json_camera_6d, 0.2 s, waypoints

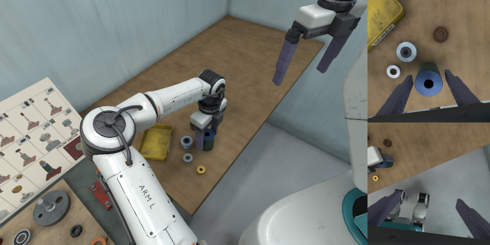R 309 -130 522, 5 62 78, 95 -28 16, 128. L 86 58 728, 5 63 78, 67 -60 44, 74. Base. Camera 658, -6 -62 -78
{"right": {"position": [0.309, -0.130, 0.522], "rotation": [-0.314, -0.729, 0.607, 0.948, -0.278, 0.157], "gripper": 0.128}, "left": {"position": [0.086, 0.058, 0.728], "rotation": [-0.743, -0.495, 0.450, 0.667, -0.602, 0.440], "gripper": 0.074}, "base": [0.000, 0.000, 0.000]}

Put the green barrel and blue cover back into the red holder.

{"right": {"position": [0.308, -0.130, 0.521], "rotation": [-0.315, -0.730, 0.607, 0.948, -0.278, 0.156], "gripper": 0.128}, "left": {"position": [0.086, 0.059, 0.729], "rotation": [-0.744, -0.494, 0.450, 0.666, -0.603, 0.440], "gripper": 0.074}, "base": [0.000, 0.000, 0.000]}
